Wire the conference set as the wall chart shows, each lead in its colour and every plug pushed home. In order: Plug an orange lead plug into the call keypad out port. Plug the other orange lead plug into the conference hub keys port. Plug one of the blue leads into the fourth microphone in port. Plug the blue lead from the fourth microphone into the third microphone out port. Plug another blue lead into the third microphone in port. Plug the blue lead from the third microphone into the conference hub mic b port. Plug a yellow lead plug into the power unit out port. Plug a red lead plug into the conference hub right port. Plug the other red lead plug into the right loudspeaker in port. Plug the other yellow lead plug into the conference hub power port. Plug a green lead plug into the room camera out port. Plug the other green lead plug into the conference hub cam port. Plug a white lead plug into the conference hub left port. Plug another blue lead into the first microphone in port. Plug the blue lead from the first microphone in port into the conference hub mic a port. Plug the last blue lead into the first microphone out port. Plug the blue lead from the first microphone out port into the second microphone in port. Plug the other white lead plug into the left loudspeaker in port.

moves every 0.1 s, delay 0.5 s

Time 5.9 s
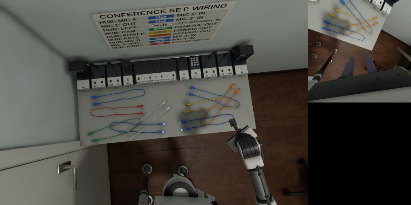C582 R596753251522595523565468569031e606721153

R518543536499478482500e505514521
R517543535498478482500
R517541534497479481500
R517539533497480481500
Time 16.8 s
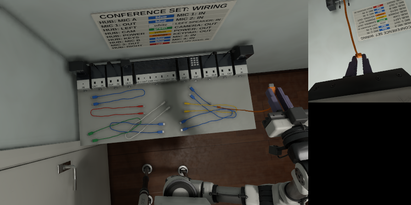C582 R583647279492547588400499491016e605699190

hold
hold
hold
hold
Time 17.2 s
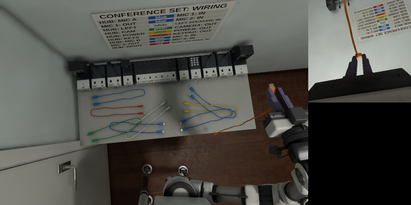C582 R583647279492547588400499491016e605699190

hold
hold
hold
hold
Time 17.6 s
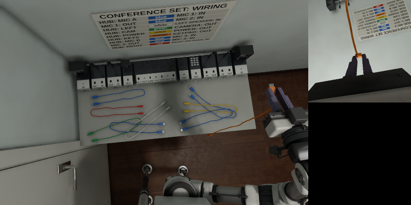C582 R583647279492547588400499491016e605699190

hold
hold
hold
hold
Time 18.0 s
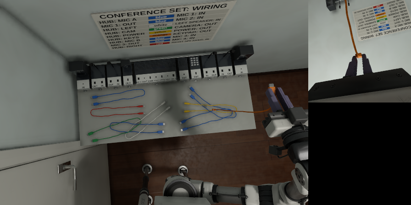C582 R583647279492547588400499491016e605699190

hold
hold
hold
hold
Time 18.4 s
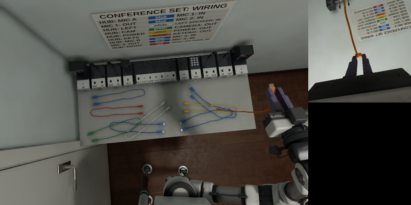C582 R583647279492547588400499491016e605699190

hold
hold
hold
hold
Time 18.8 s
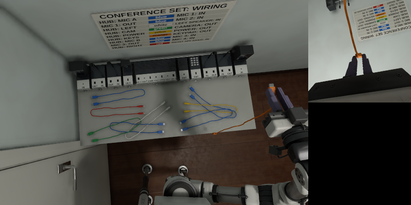C582 R583647279492547588400499491016e605699190

hold
hold
hold
hold
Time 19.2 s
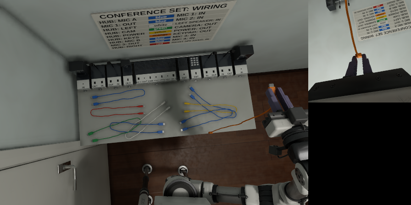C582 R583647279492547588400499491016e605699190

hold
hold
hold
hold
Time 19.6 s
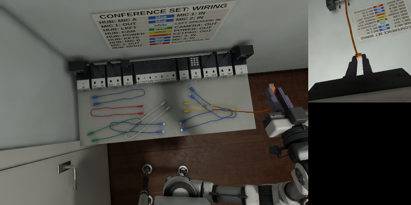C582 R583647279492547588400499491016e605699190

hold
hold
hold
hold
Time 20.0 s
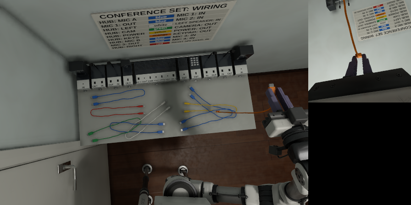C582 R583647279492547588400499491016e605699190

hold
hold
hold
R494501501e501503509
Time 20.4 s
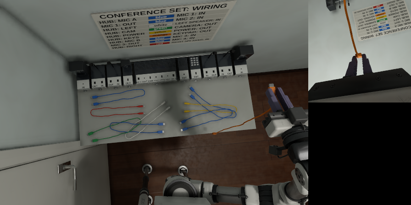C582 R583647279492547588400499491016e605699190

R487501503e501505517
R475503507
R464504510
R456505511e494494519
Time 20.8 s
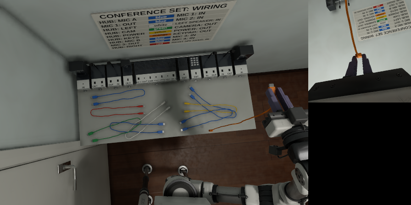C582 R583647279492547588400499491016e605699190

R452505512e493495526
R450505513e490491523
R449505513e488487519
R450506512500499501500e486490528
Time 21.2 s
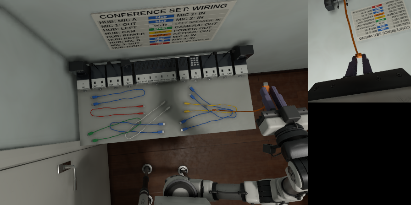C582 R577648281492547588400499491016e605700195

R450506512499500502500e484489530
R450506513497501505500e480484525
R449506512495501508500e478483522
R449506510493501511500e474488532
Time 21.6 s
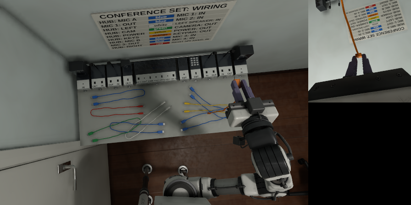C582 R554650287492547588400499491016e600695206

R449506511492502513500e471490537
R449506512492503513500e468493540
R450507511491504513500e468494534
R457512509491504513500e476494520
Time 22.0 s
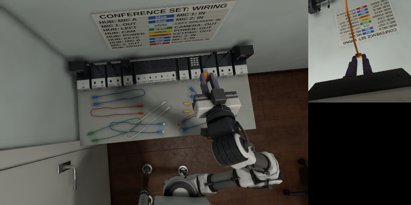C582 R532653293490549586401494492016e592689218

R467519508491504513500e487498511
R481529506491503513500e500509510
R493538505490503512500e510520511
R502544505490504511500e516527510
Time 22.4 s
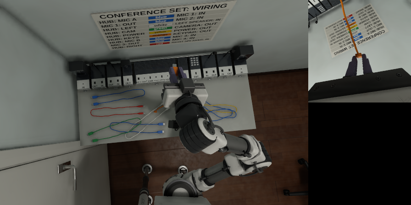C582 R509655298483557581403474498016e578685234

R506547504489505511500e518529508
R507547504489505511500e519531506
R510546505489505510500e519532504
R517545509488505511500e519535502
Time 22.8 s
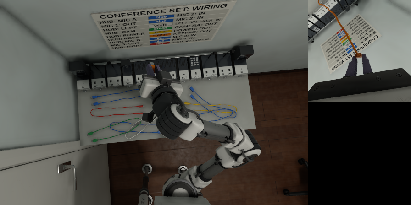C582 R497666301476564573410457508016e577689239

R525543513487506511500e520538500
R533541517486506511500e520540498
R538540520485507511500e518538496
R540541521484508511500e516536494
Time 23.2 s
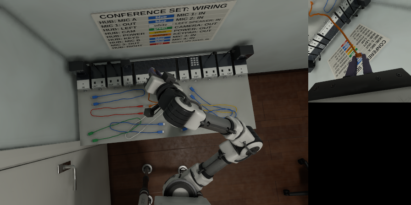C582 R499684303470569566418446520016e583699241

R540542521484508511500e513534494
R539544520484508510500
R538546519484509509500
R536547518484509508500
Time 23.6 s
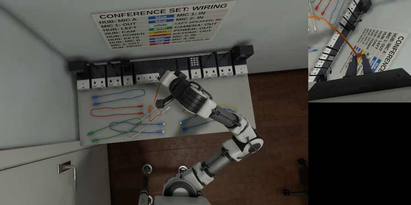C582 R511705309462576553433438540016e594719240

R535548517483509507500e504524498
R533549516483509507500e502521497
R532550515483509506500e500519499
R530551515483509506500e497519503
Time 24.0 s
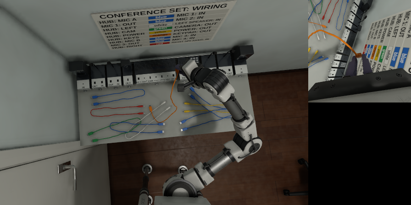C582 R528724318455580539449441562016e598734238

R528552515482509505500e494517506
R526554514482509504500e491516510
R524555513482509503500e489513512
R522556513484508503500e487514513
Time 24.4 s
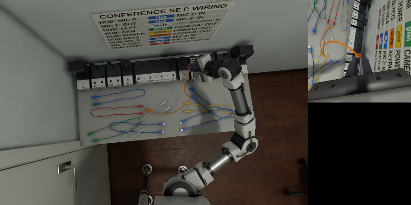C582 R543746325450583525465454582016e599744237

R519557512486507502500e485515514
R515558512490505501500e485515513
R512556512494503500500e484515513
R509550510e487514509
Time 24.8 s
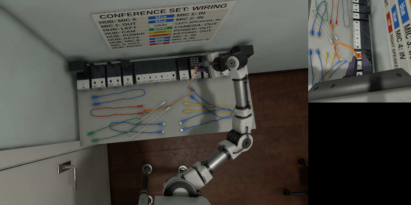C582 R553766330446583510478474594016e597750240

R506544508
R503533506
R501523504500501500500
R500513502
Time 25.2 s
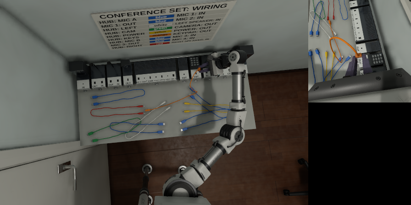C582 R562791335443582498488494599016e590756246

R500507501
R500503501
hold
hold
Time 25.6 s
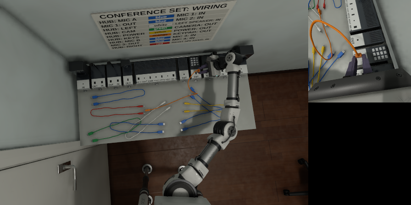C582 R564812338443582497489496599016e584763251

hold
hold
R500501500
R499503499
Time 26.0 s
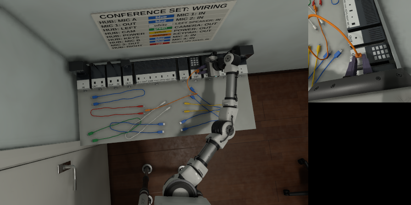C582 R564815339443582497490496599016e583764251

R499505498
R499505498
R499505499
R500506500
R500506500
R500506500
